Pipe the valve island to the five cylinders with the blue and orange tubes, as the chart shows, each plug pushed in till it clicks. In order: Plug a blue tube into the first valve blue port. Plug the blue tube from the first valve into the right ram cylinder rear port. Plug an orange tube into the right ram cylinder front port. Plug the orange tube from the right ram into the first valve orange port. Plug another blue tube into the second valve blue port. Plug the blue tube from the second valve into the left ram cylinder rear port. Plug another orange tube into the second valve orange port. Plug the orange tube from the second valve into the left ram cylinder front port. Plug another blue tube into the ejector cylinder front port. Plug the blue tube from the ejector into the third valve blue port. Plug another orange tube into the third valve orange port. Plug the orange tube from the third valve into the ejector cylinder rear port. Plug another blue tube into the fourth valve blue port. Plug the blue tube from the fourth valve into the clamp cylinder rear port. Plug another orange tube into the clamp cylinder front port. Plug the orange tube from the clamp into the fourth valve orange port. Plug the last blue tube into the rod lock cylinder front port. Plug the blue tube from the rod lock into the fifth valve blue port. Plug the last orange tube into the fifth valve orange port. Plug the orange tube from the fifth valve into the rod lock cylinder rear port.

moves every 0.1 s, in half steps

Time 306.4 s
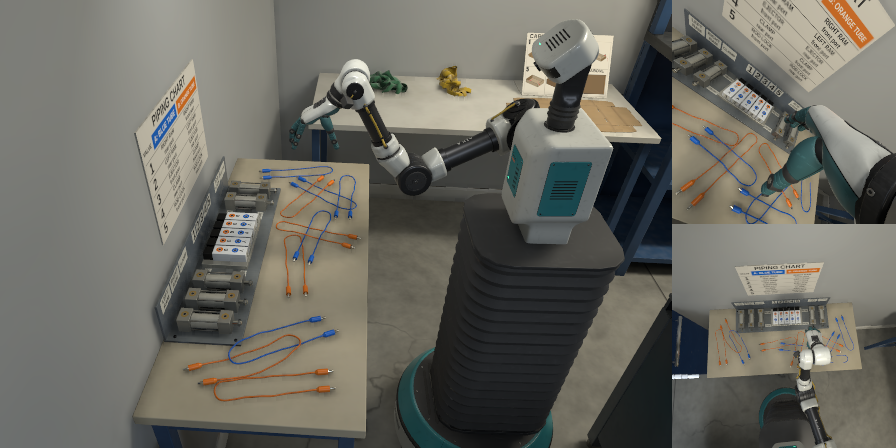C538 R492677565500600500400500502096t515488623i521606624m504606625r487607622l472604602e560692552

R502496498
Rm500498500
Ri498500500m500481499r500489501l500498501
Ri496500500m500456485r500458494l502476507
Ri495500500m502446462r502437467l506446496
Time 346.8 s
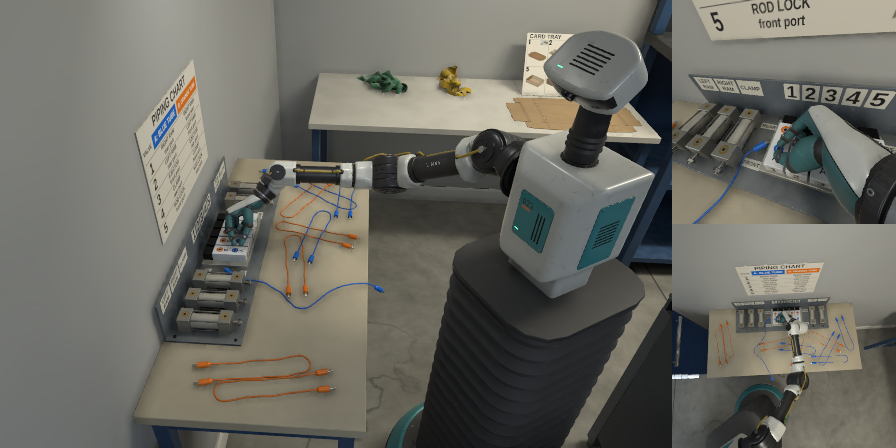C538 R438733525496574433400500506000t515536624i516555626m507544575r490540566l479539560e544687543

Rt500505500
Rt500505500
Rt500503500
Rt501511496i502487496m500500498r500500499l500500499
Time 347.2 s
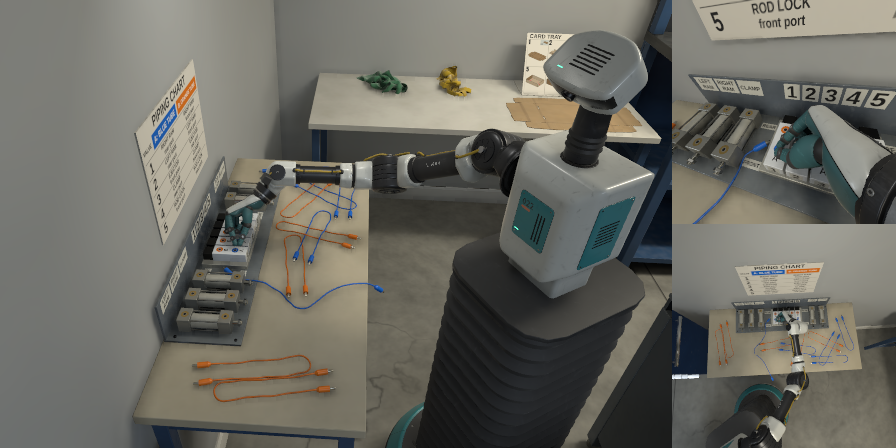C538 R438733525496574433400500506000t515540625i517553626m507544575r490540566l479539560e544687543

Rt500504498i501493498m500500497r500500497l501500497
Rt500504498m500500497
R504500496t500504499i500499499m500500497r500500497l500500498
R501506494r500501499l500501499
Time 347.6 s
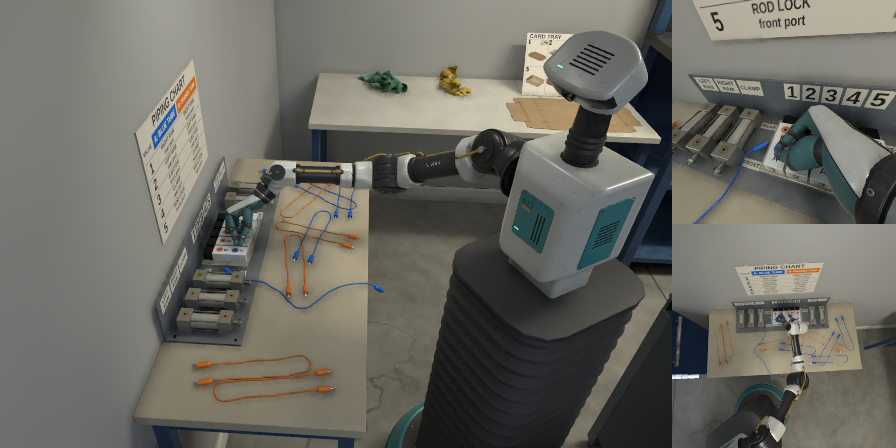C538 R438733525496574433400500506000t515539625i517550625m507544571r490540563l479539557e544687543

R501510492t500504499m499500500r500501501l500501500
R504512496i500501500m500500502l500500501
R508512497t500504499i500502500m500500503r500500502l500500502
R508514499r500500502
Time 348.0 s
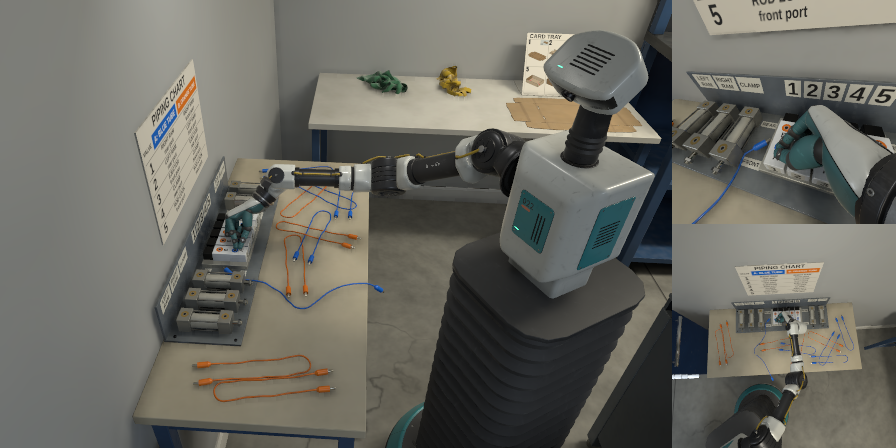C538 R438736525496574433400500506000t516539625i517550625m506544572r490541564l479539558e543688541

R508516497t499507498i500498499l500500501
Rt499511496i501492497r499500500
Rt498513495i502490496m500500498r500500498l500500499
Rt498512495l500500498
Rt498516493i502486494m500500497r500500498
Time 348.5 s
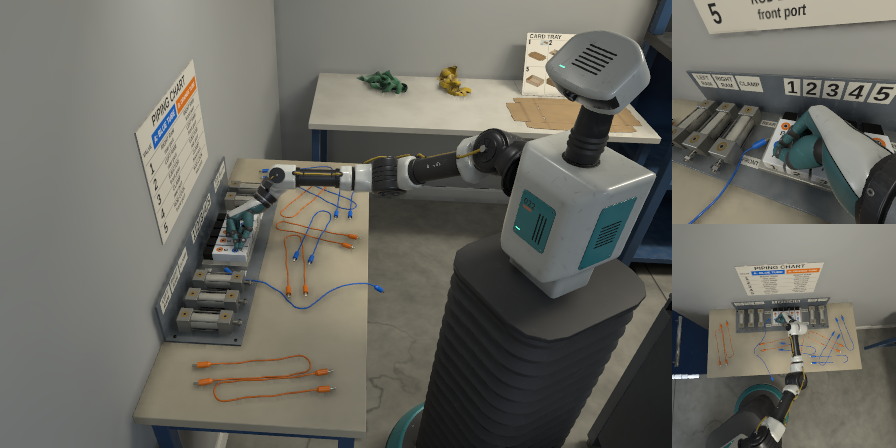C538 R438736525496574433400499506000t519540624i519550625m506544571r490541563l478540557e543688541

Rt499521490i503482490m500500497r500501498l501500498
Rt499524488i502479488m500500497r500501498l501501498
Rt501533480i505470479m500500497r500500497l501501498
Rt501525486i506478487m500500497r500500497l500501498
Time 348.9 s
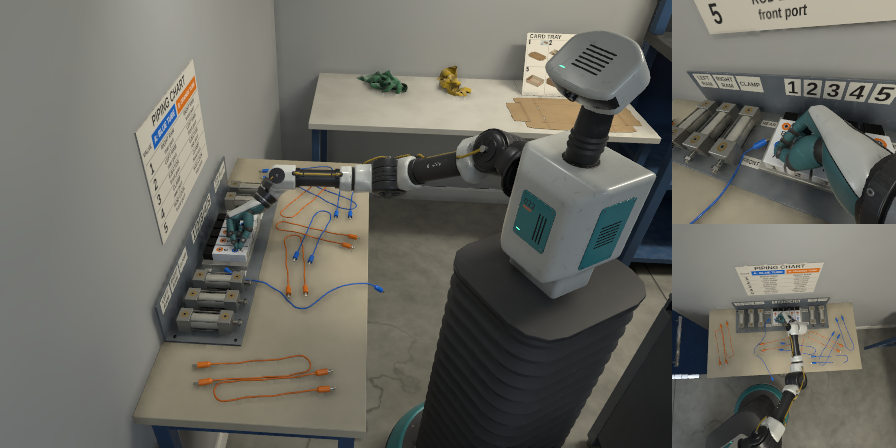C538 R438736525496574433400499506000t517542623i517550625m506544568r490541561l479540555e543688541

R506504497t499515492i503486493m500500497l500500498
R506496499500500500500t499510494i503491496r500500498l500500498
R506494499t499503497i502498499m500500501r500500501l501500500
Rt499490500i500511502m500499505r500500503l500500503
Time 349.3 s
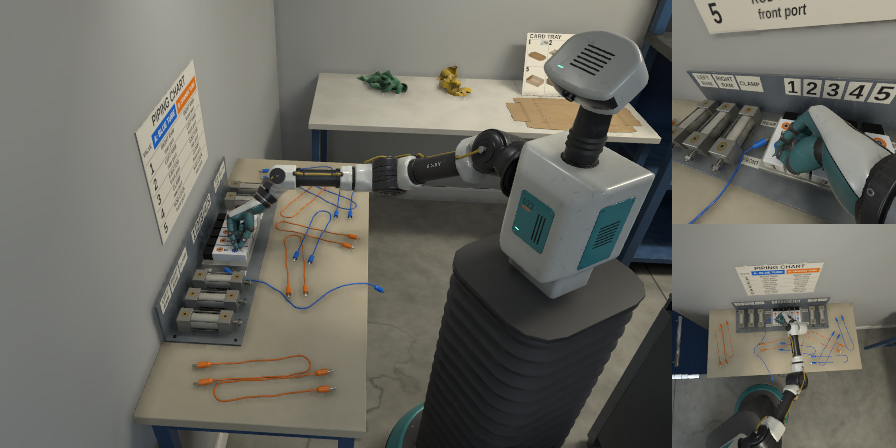C538 R438736525496574433400499506000t517541621i519551625m506544565r490541559l479541553e544688542

Rt498481501i497520502m500499508r500499504l500499504
Rt499484502i497517502m500500506r500500502
Ri498509500m500501504r500500502
R502494498t500499501r500500502l500500502
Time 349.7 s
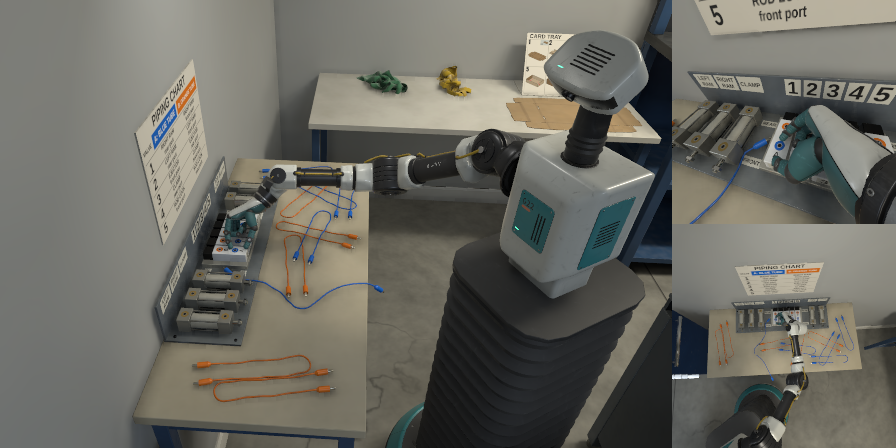C538 R439736525496574433400499506017t515524623i516568626m506543573r490541562l479540557e544688543

R496486496t500502501i498500499
R487476493r500500502l500500502
R491476493t500502500i500499500r500500502
R497486494502500498500t500502500
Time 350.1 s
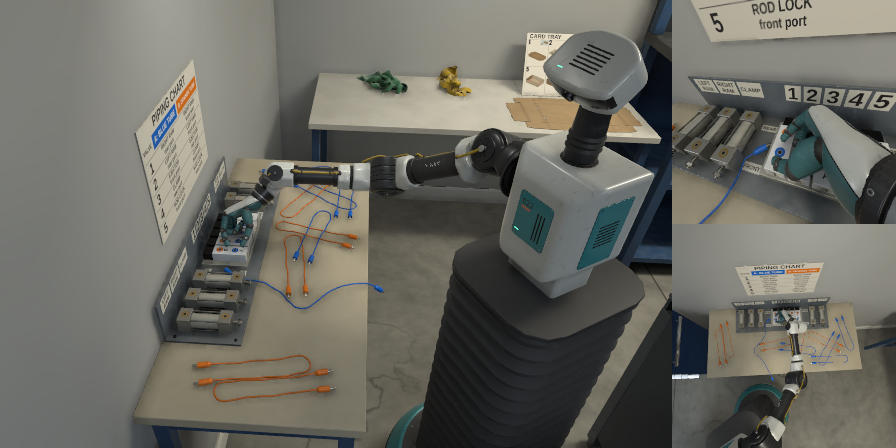C538 R436733524496574433400499506015t515526624i515568626m506544574r490540565l478540559e542687541

R504494498
hold
hold
Rt500501500
R504494498t500499500i500499500
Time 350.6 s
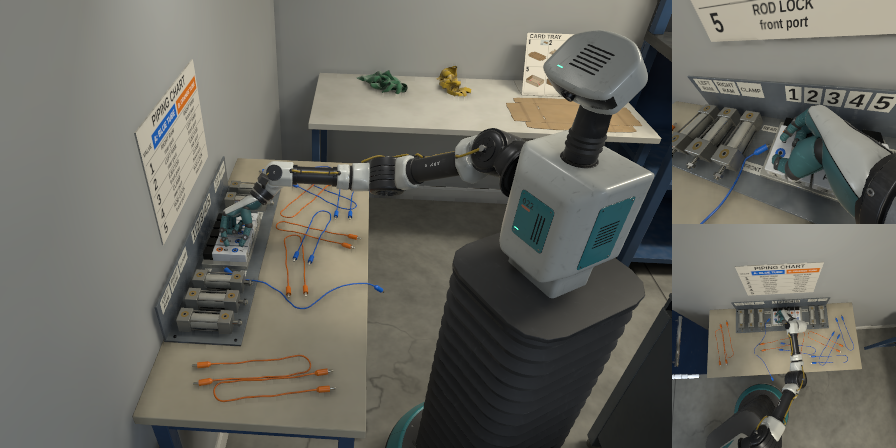C538 R436733524496574433400500506014t515528624i515568626m506544574r490540566l478540559e542687541

R504484498t501508498i501490497m500500498r500500499l500500499
R504468498t500502500i500497499m500499500r499500500l500499500
R504442500t501511497i502490497m500500498r500500498l501500499
R504420500t502518494i503485494m500500497r500500497l501500497
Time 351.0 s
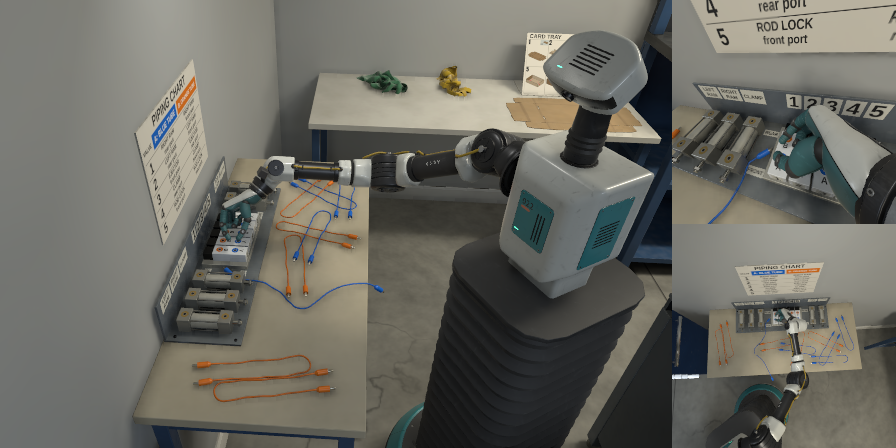C538 R436726524496575433400500506000t516536622i517558623m507544572r490540564l479539558e543686543

R506412499t500495502i499508502m500500501r500500501l500500501
R506420499t498488504i497514504l500500502
R504442498i497512503l500500502
R502462498t499496501
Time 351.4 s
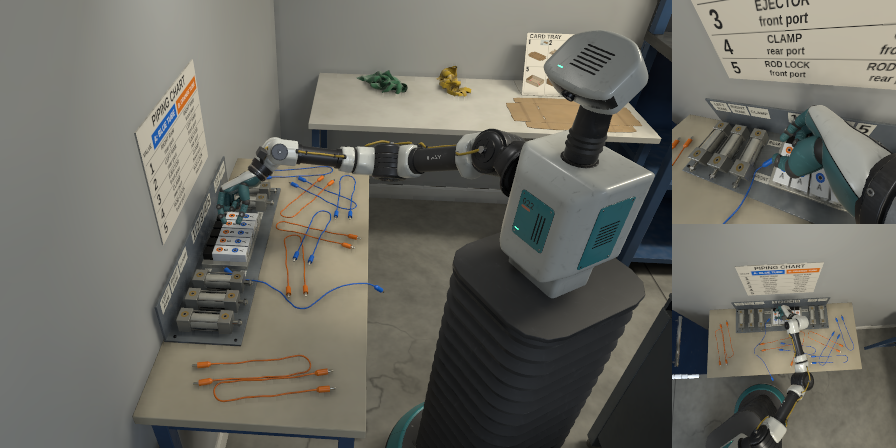C538 R437712524496575434400500506012t515529624i515568626m507543574r490540566l479539559e544681549

R502480498t500499500
hold
R504494498
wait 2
B502503496
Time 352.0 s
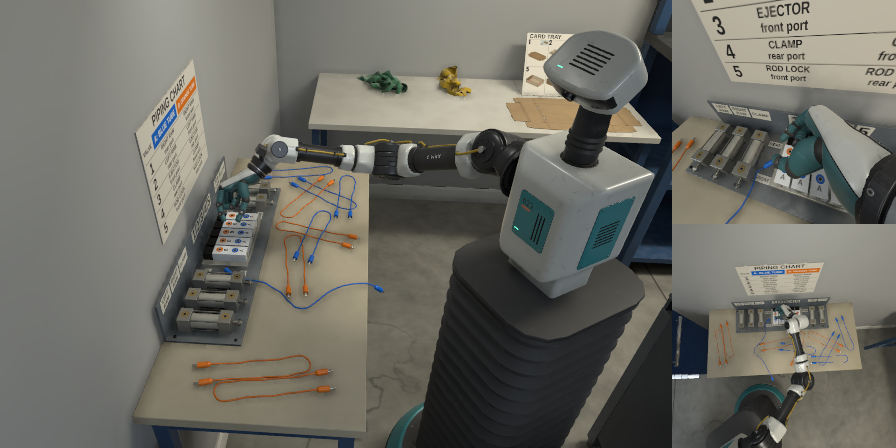C538 R437711524496575433400500506012t515529624i515568625m507543574r490540566l479539559e544680549

B508513486
B516526471
B523537458
B529545449
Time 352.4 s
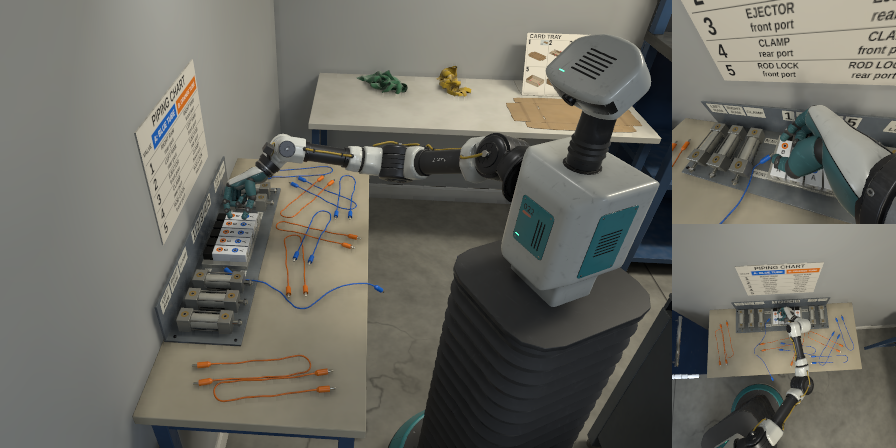C538 R441711528491574434401500513012t515529624i515568625m507543574r490540566l479539559e551680544

B531549446
B530547448
B525540455
B519529466
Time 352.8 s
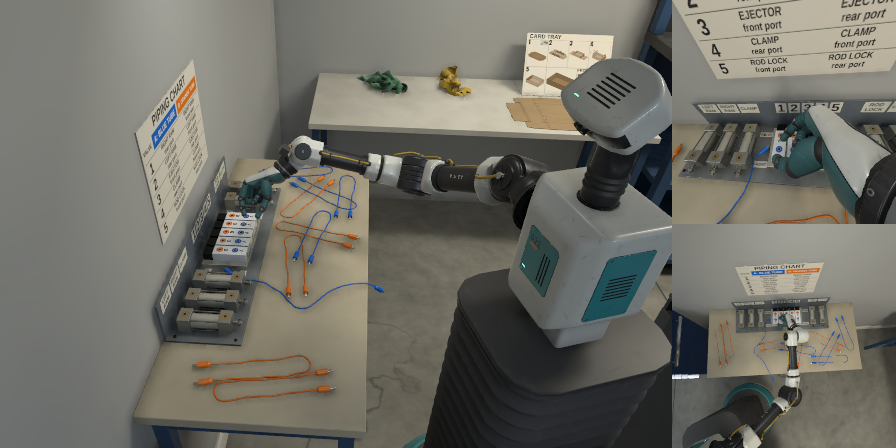C538 R450710529482575436404500528012t515529624i515568625m507543574r490540566l479539559e561680530

B511517480
hold
hold
hold
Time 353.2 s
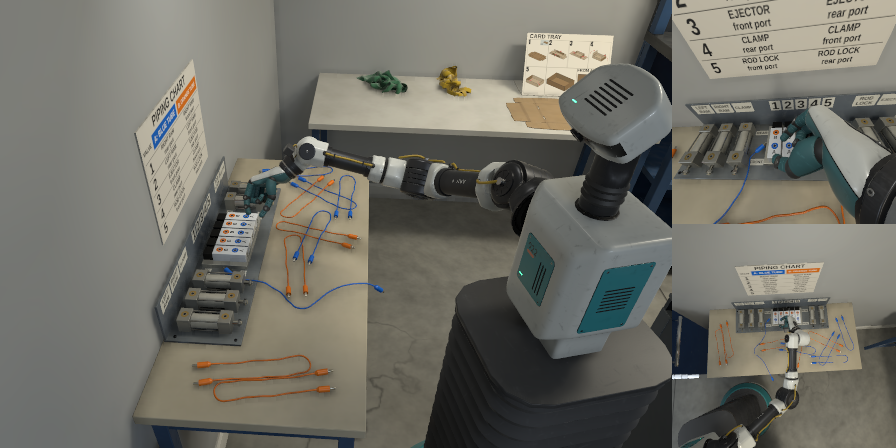C538 R453711532479574436405500532012t515529624i515568625m507543574r490540566l479539559e563680528

hold
hold
hold
hold
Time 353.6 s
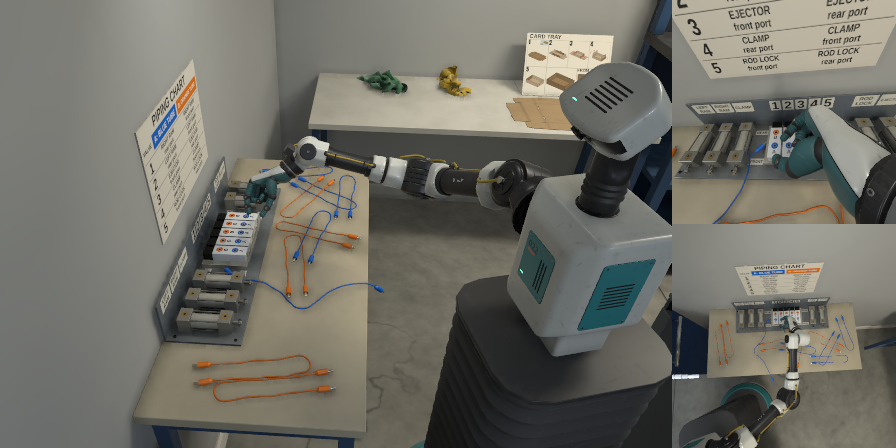C538 R453711531479575437405500531012t515529624i515568625m507543574r490540566l479539559e563680528

hold
hold
hold
hold
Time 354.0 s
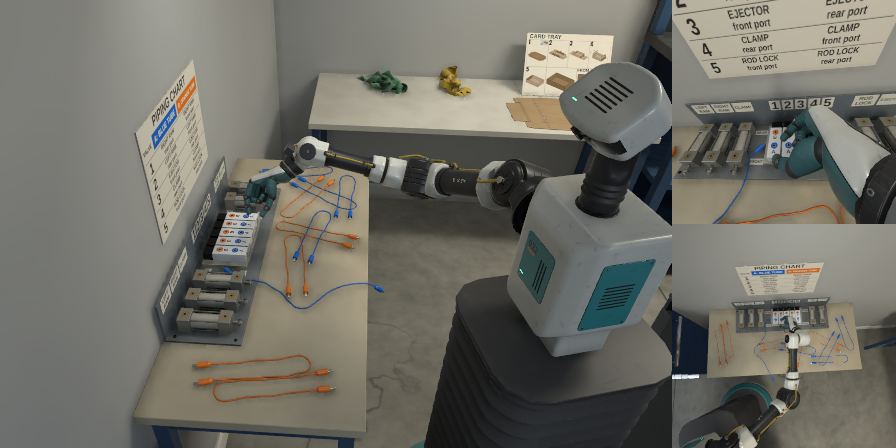C538 R453711531479574437405500531012t515529624i515568625m507543574r490540566l479539559e563680527

R514498484503498494500
R529500471506496483500
R559500453514496466500
R588500438523498453500
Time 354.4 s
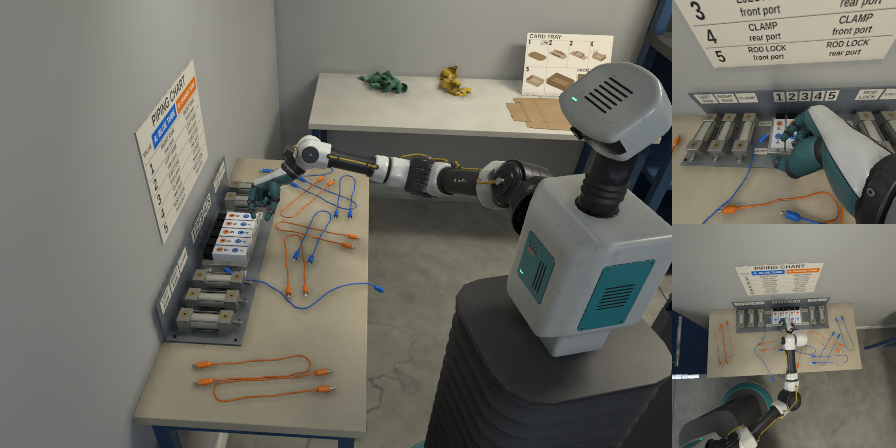C538 R458712526489579440405510530012t515529624i515568625m507543574r490540566l479539559e566680530

R611504433530504446500
R623512434536512448500
R626534442539516455500
R625558446540518463500
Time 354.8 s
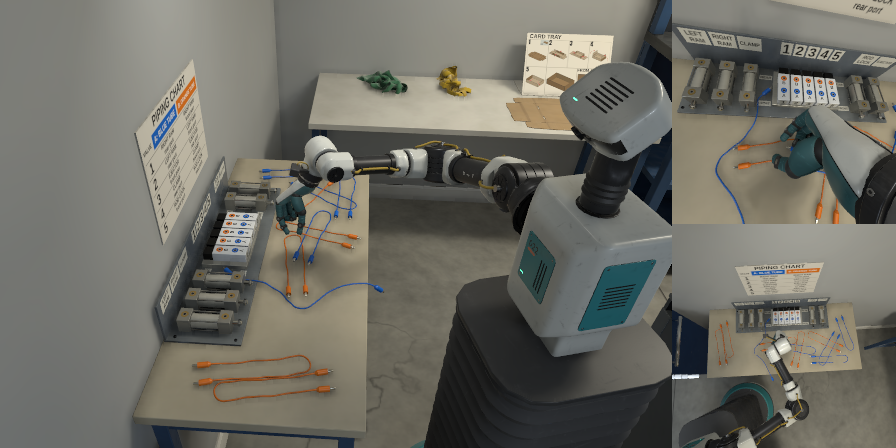C538 R482716515514590460415532542012t515529624i515568625m507543574r490540566l479539559e577673538

R618580455539520474500
R609592464536524484500
R604592472531528493500
R602584479528532499500
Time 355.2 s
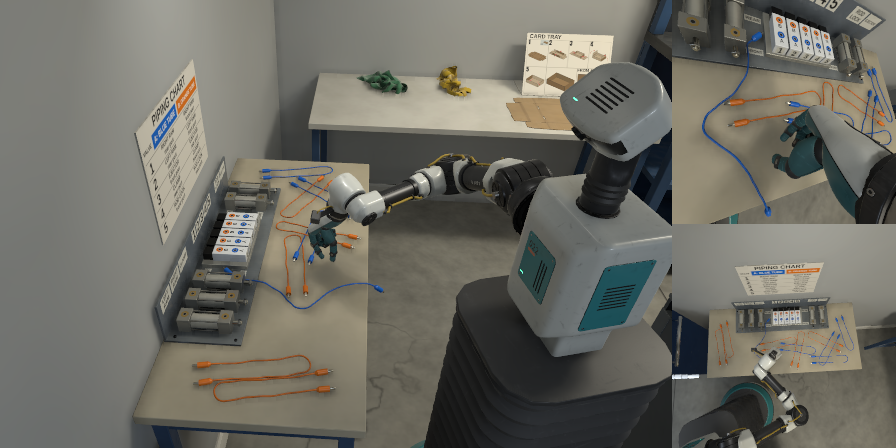C538 R504733508521596479427529562012t515529624i515568625m507543574r490540566l479539559e587684535

R611570482528540503500
R625548484529548509500
R632528489529554511500
R622514497528554513500
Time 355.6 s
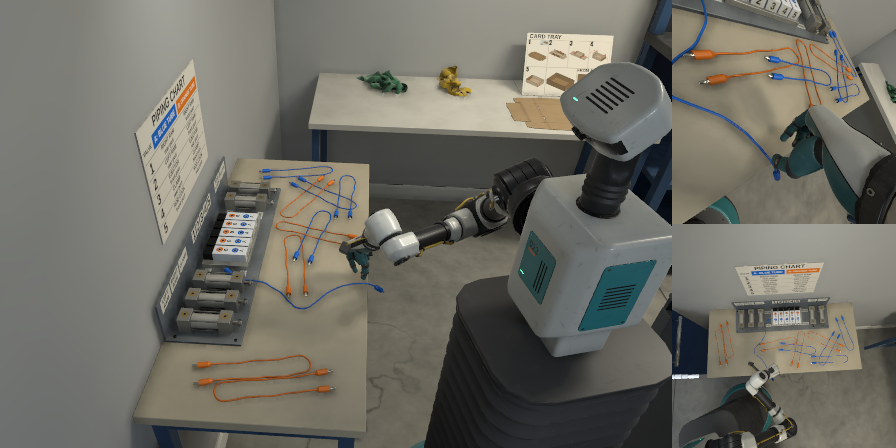C538 R527743506511599493449512586012t515529624i515568625m507543574r490540566l479539559e609706518

R595512500521546512500
R554520500513528505500
R522524498506512499500
R504518498
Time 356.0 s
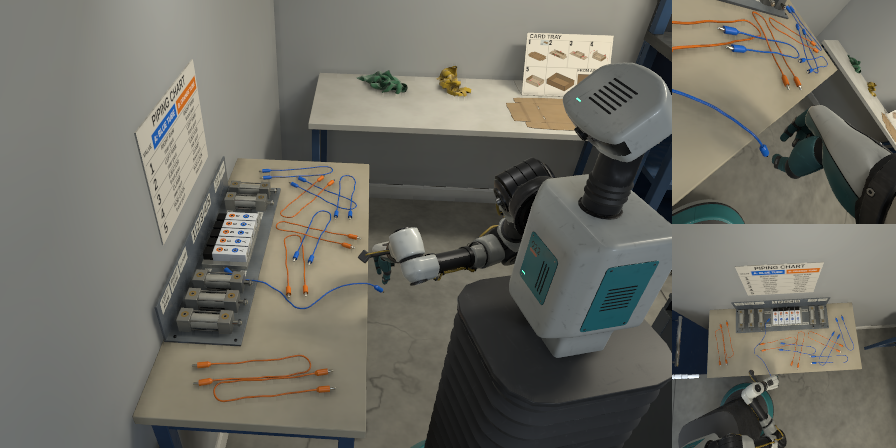C538 R540747507505600501469500595012t515529624i515568625m507543574r490540566l479539559e621714504

hold
hold
hold
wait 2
R496500496
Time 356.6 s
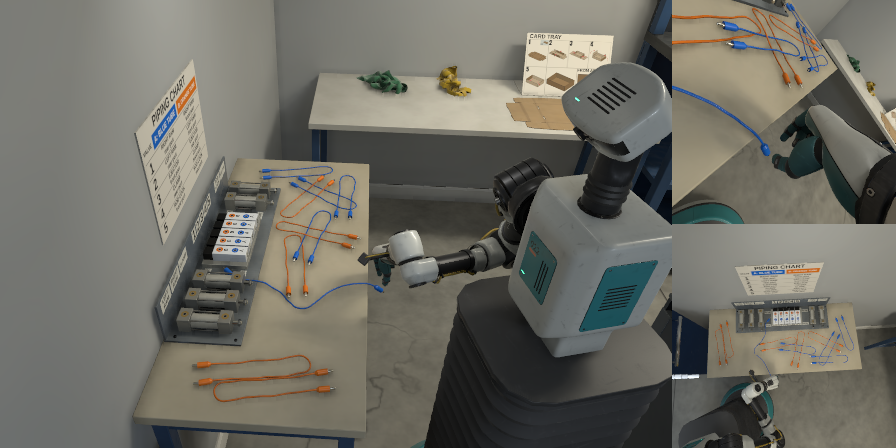C538 R540748507505600501469500595012t515529624i515568625m507543574r490540566l479539559e622714502

hold
hold
hold
R496508496
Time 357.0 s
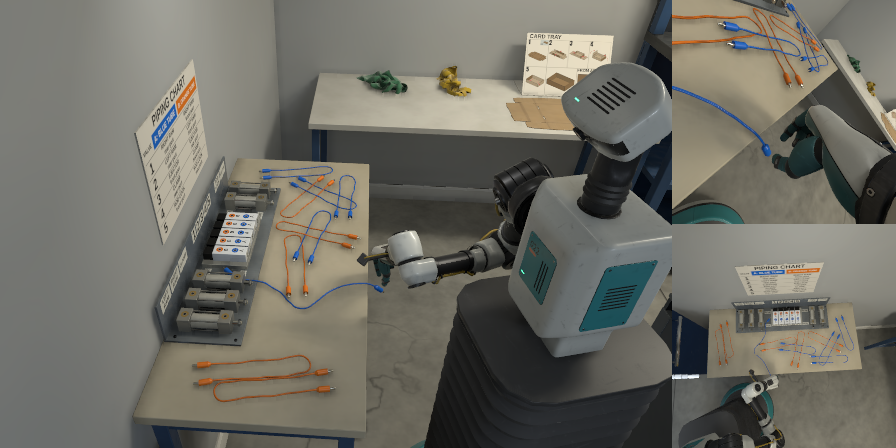C538 R540748507505600501469500595012t515529624i515568625m507543574r490540566l479539559e621715502

R493520495502500500500
R491528493
R489526493
R491522495
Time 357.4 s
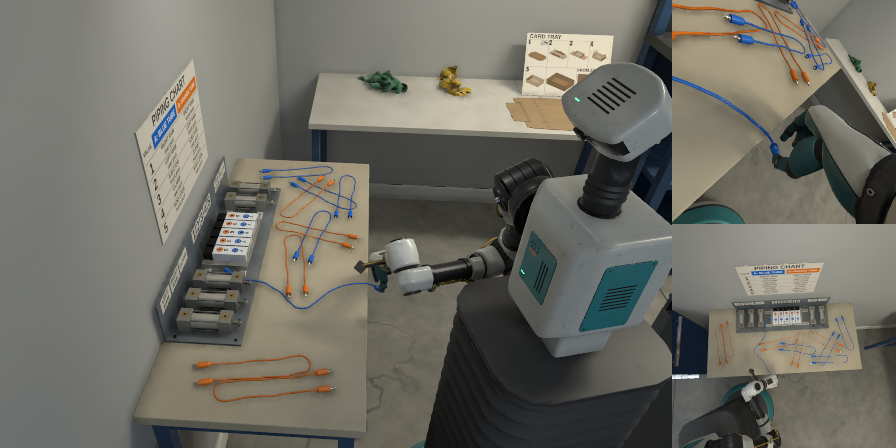C538 R538754506506600502469500595012t515529624i515568625m507543574r490540566l479539559e621717497

R494520497
R496512496
R496506496
hold
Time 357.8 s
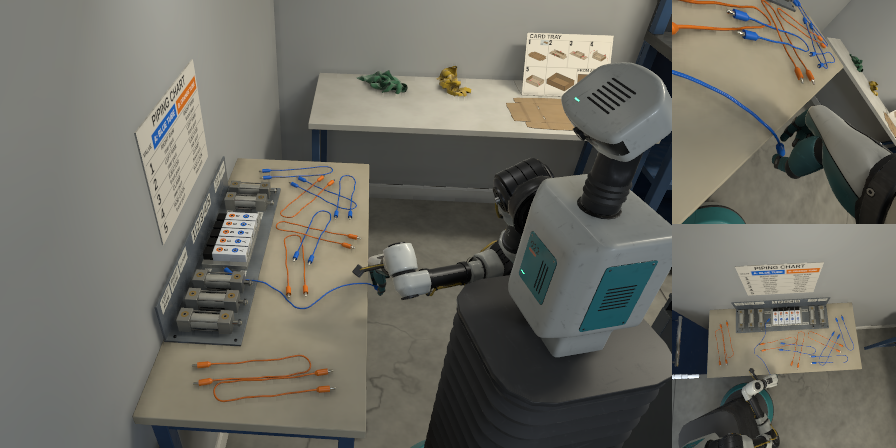C538 R537757506506600502469500595012t515529624i515568625m507543574r490540566l479539559e621718495

hold
R500498498
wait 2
R500496498
R502494498t500505500i500497500
hold
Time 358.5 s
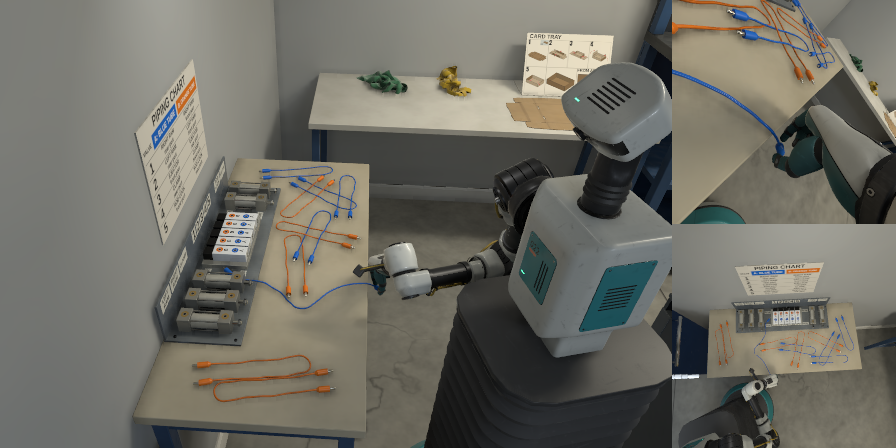C538 R538756506505600502469500595009t515531624i515566626m507543574r490540566l479539559e621718495

hold
Rt500504500i500497500
Rt500504500
Rt500504500i501497500
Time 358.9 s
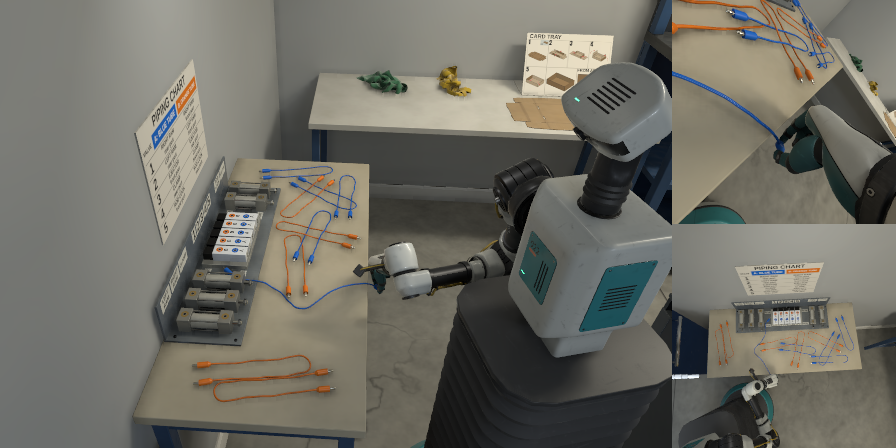C538 R538756506505600502469500595003t515536624i515563626m507543574r490540566l479539559e621718495

Rt500504500i501496500
Rt500501500i500499500
Rt501510496i501490496m500500499r500500499l500500499
Rt502520492i503480492m500500497r500500497l500500497
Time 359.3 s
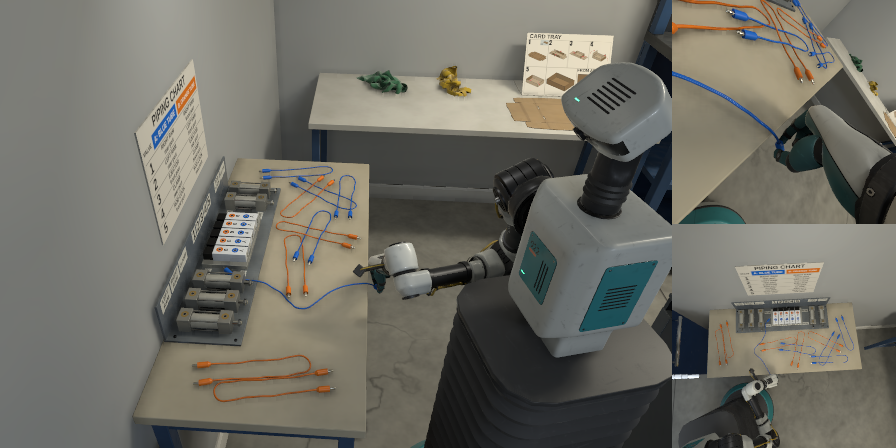C538 R538756506505600502469500595000t515538624i516561625m507543574r490540565l479539559e621718495

Rt503526488i505475489l501500497
Rm500500497r500500497
Rt503524489m500500497r500500497l501501498
Ri505475489m500500497l501500498
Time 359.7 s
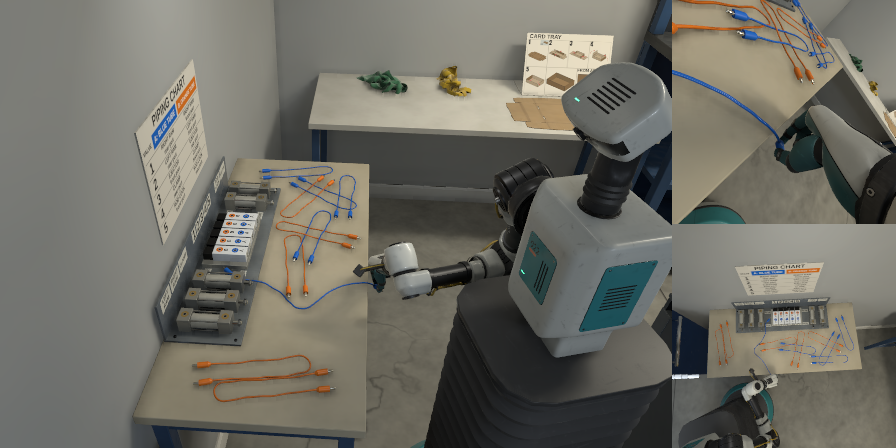C538 R538756506505600502469500595000t516539624i515561625m507544569r490540561l479540555e621718495

Rm500500497r500500497l500500498
hold
R496490496502500498500m500500497r500501497l500500498
R491478493504498496500
R481458488509490489500m500500497r500501498l500501498
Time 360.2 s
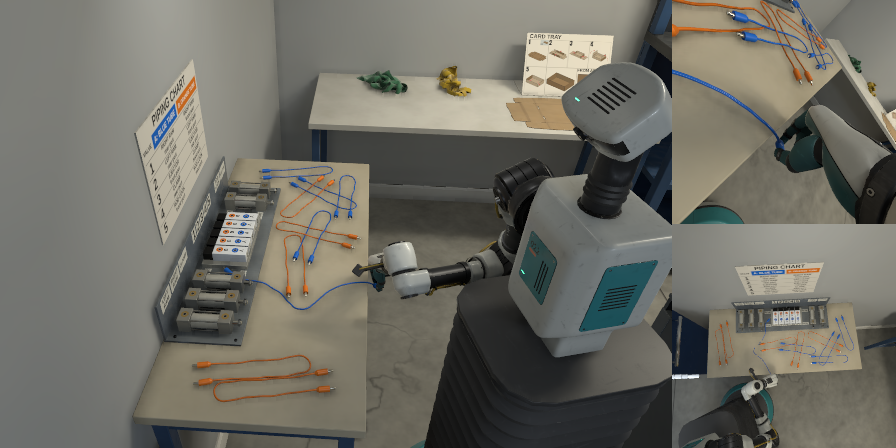C538 R537754506507600503469499595000t516539624i515561625m507544566r490541558l479540553e620719494

R470436483518480478500
R462422480527470467500
R459422476532464460500m500501499r499501499l500501499
R455424475535460454500
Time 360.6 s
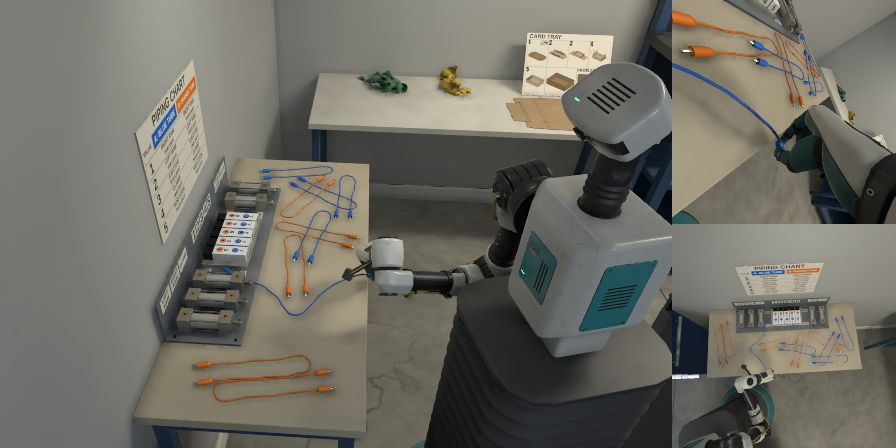C538 R531741503523595521451492587000t516539624i515561625m507544564r490541557l478541551e606725481

R453426473539456451500
R449422471541454449500
R446420470540452447500
R444412470537456454500
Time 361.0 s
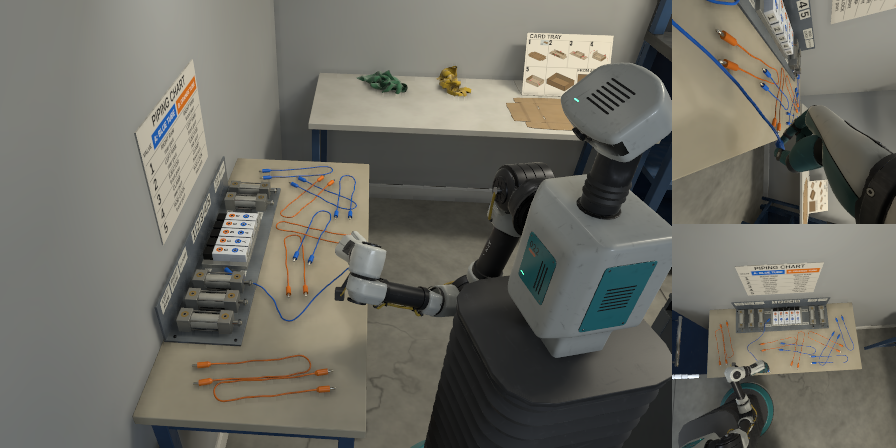C538 R522725499541573554425493566000t516539624i515561625m507545563r490542556l478541551e589726464

R440404470530464462500
R441396474521476475500
R441388478513488487500
R446386484508494495500
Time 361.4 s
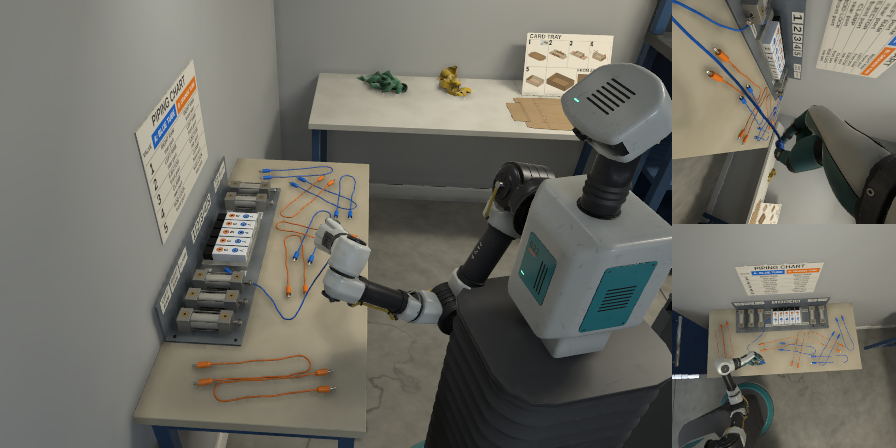C538 R510704495542555572414500551000t516539624i515561625m507545563r490542556l478541551e573721454

R450384487504496498500
R457380491504498498500
R461376492504498500500
R463376496
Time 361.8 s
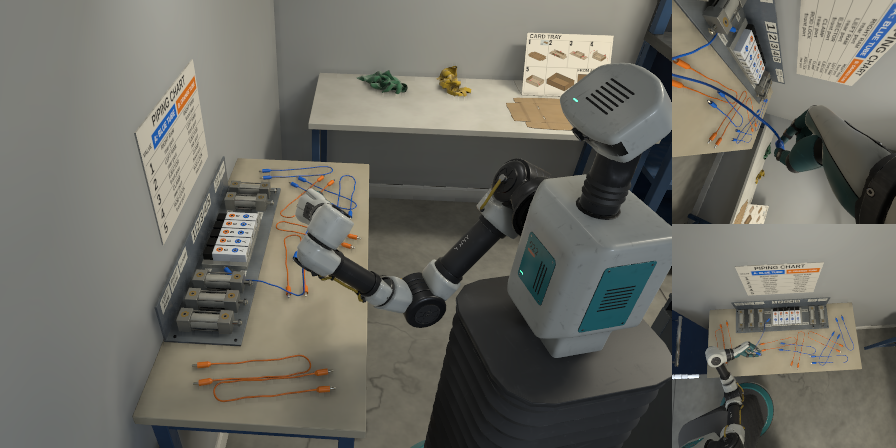C538 R500681493542552574413500549000t516539624i515561625m507545563r490542556l478541551e553710450

R465376496502498500500
R468376498504498498500
R468376498
R468376500504498500500
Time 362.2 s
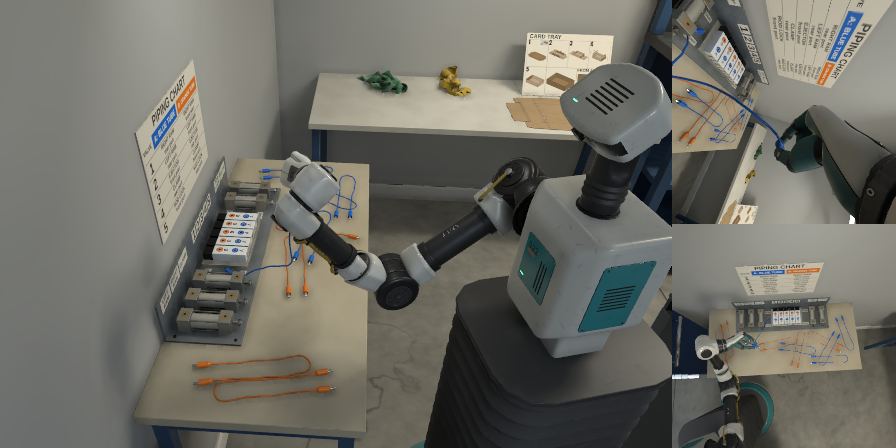C538 R492657493542550576412500548000t516539624i515561625m507545563r490542556l478541551e536693449

R468374500504498500500
R470376497504496500500
R470376497
R472384497504498500500
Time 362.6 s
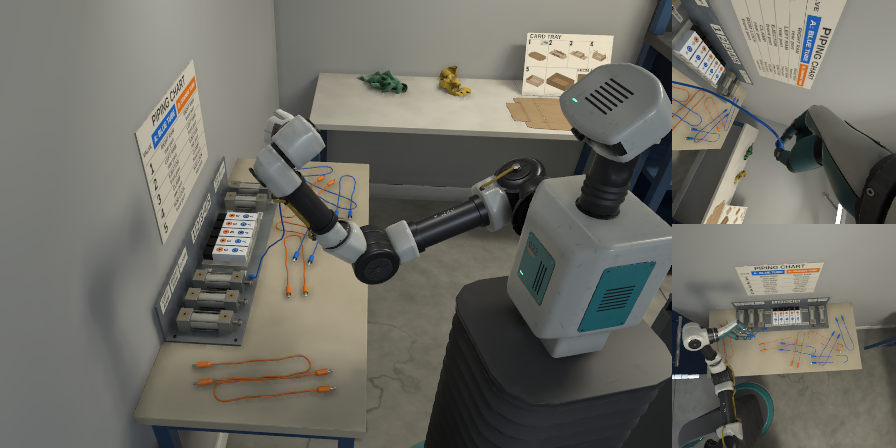C538 R485632493541548577412500547000t516539624i515561625m507545563r490542556l478541551e525673448

R476400499
R482422500502498500500
R490446499
R496468498502498500500
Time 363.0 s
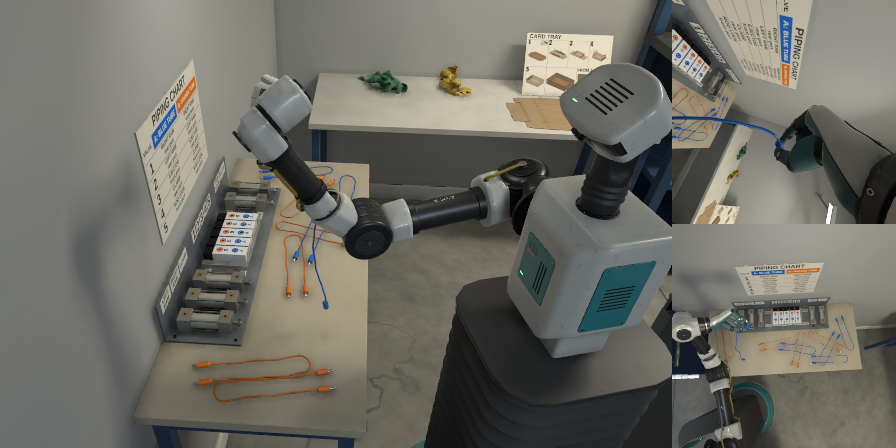C538 R481616493541547578411500546000t516539624i515561625m507545563r490542556l478541551e521657447

hold
hold
hold
hold
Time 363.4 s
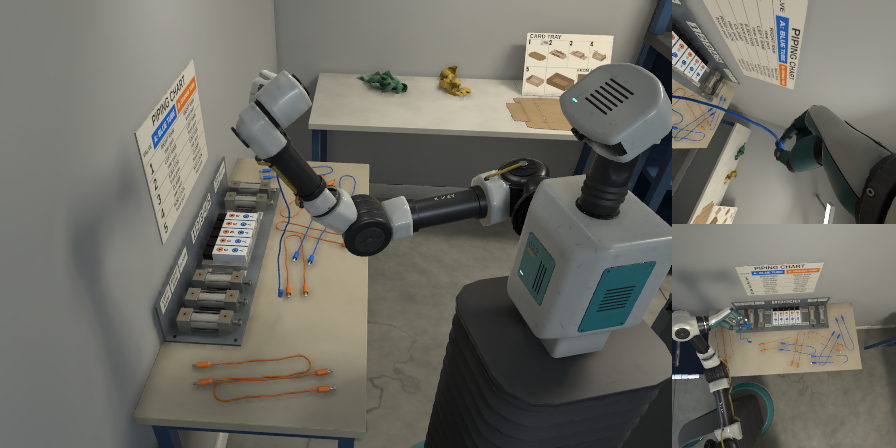C538 R480615493541546579411500546000t516539624i515561625m507545563r490542556l478541551e521656447

hold
R506496497
R508496497t502523490r500501500
hold
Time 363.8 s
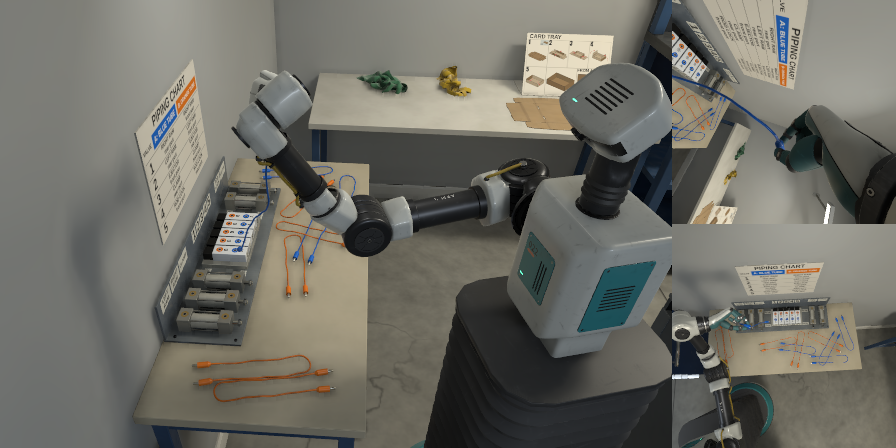C538 R481615493541546579411500546000t516539624i515561625m507545563r490542556l478541551e521656447

hold
hold
hold
hold
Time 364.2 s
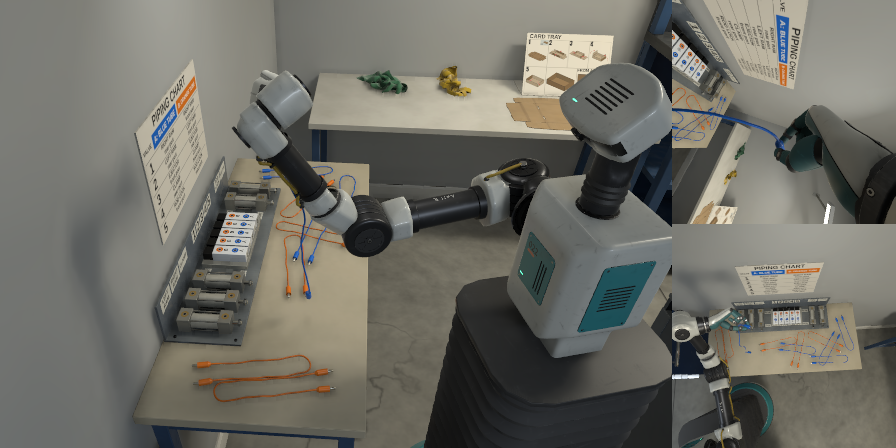C538 R481615493541546579411500546000t516539624i515561625m507545563r490543556l478541551e521656447

hold
hold
hold
hold
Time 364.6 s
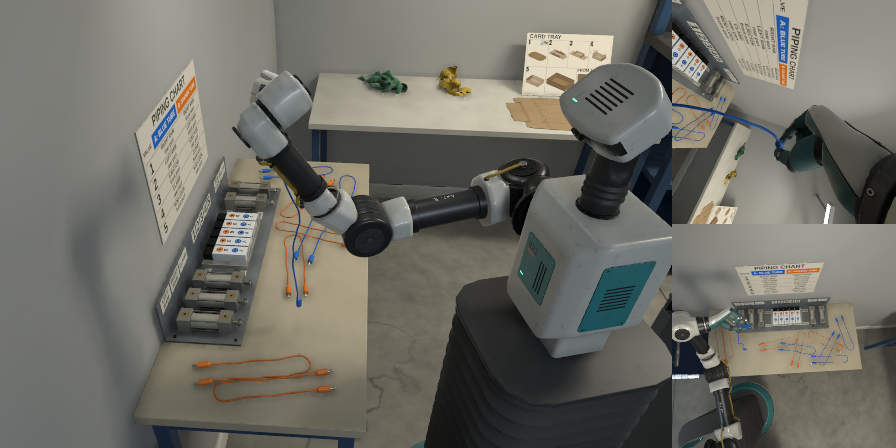C538 R481615493541546579411500546000t516539624i515561625m507545563r490543556l478541551e521656447

hold
hold
hold
hold
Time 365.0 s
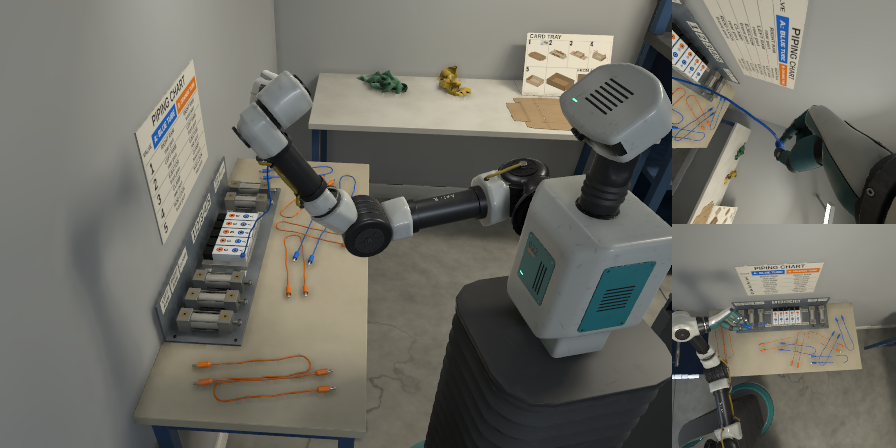C538 R481615493541546579411500546000t516539624i515561625m507545563r490543556l478541551e521656447

hold
hold
hold
hold
